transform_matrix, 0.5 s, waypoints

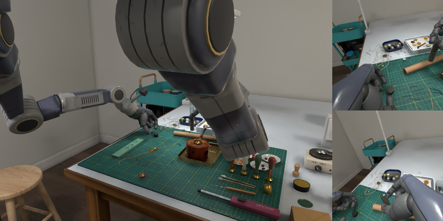R 682 10 109, -10 73 -67, 99 14 0, 3, tips 14 35 124, 16 61 125, 7 45 63, -10 44 56, -22 42 51. L 631 157 25, 6 -47 -88, -99 -14 0, 18, tips 17 -24 107, 17 -70 108, 6 -43 74, -10 -40 66, -21 -39 60. Camera -166 -333 401, 84 46 -29, 48 -88 0
right matrix: -0.091 0.991 -0.102 0.682 0.665 0.137 0.734 0.010 0.742 -0.001 -0.671 0.109; gripper: 0.003; thumb: 0.014 0.035 0.124; index: 0.016 0.061 0.125; middle: 0.007 0.045 0.063; ring: -0.010 0.044 0.056; little: -0.022 0.042 0.051
left matrix: 0.126 -0.990 0.064 0.631 -0.874 -0.142 -0.465 0.157 0.470 0.003 -0.883 0.025; gripper: 0.018; thumb: 0.017 -0.024 0.107; index: 0.017 -0.070 0.108; middle: 0.006 -0.043 0.074; ring: -0.010 -0.040 0.066; little: -0.021 -0.039 0.060

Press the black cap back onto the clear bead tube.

right matrix: -0.091 0.991 -0.103 0.682 0.664 0.137 0.735 0.010 0.742 -0.001 -0.671 0.110; gripper: 0.000; thumb: 0.015 0.044 0.121; index: 0.017 0.050 0.122; ring: -0.010 0.043 0.056; little: -0.021 0.041 0.051
left matrix: 0.127 -0.990 0.065 0.631 -0.874 -0.142 -0.464 0.155 0.468 0.002 -0.884 0.025; thumb: 0.017 -0.023 0.107; little: -0.022 -0.040 0.059
